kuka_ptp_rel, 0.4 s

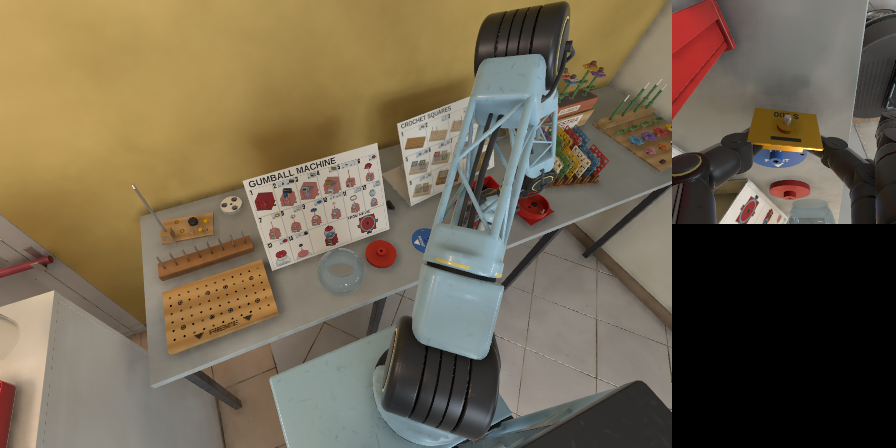R joints 39 54 -26 103 48 56 99, 432 -447 52, 11 40 -91, -96 27 0, 35, tips 0 -31 175, 30 103 174, 0 27 177, -30 95 176. Torso joints 626. Base. Camera 9 174 920, 56 -23 -80, -38 -93 0

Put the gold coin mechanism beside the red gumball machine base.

PTP_REL {A1 -0.02, A2 0.86, A3 0.21, A4 -1.18, A5 -1.35, A6 0.48, A7 -1.41}
GRIP(19.7)
